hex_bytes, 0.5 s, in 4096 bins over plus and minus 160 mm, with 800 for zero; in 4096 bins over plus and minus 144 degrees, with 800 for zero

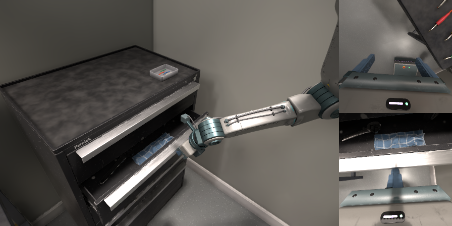R 70 594 515, -38 86 33, 65 0 76, 0. L -280 373 -148, 0 100 0, -7 0 100, 110. Camera 715, 3 61 79, 100 -5 0

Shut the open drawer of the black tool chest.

AF38009F27FE82A7FEFFF7FF8077FF800800800000
